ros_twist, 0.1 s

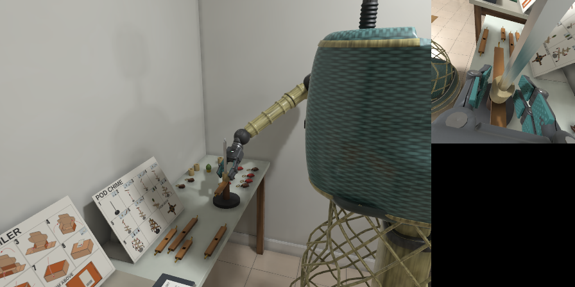R 611 -253 157, 9 79 -61, 99 -11 0, 52. Base. Camera 49 1016 803, 41 -85 -33, -91 -42 -4

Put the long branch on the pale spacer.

twist: {linear: {x: -0.020, y: -0.158, z: 0.043}, angular: {x: -0.03, y: 0.03, z: -0.04}}
gripper: {position: 0.052}
cmd_vel: {linear: {x: 0.000, y: 0.000}, angular: {z: 0.00}}
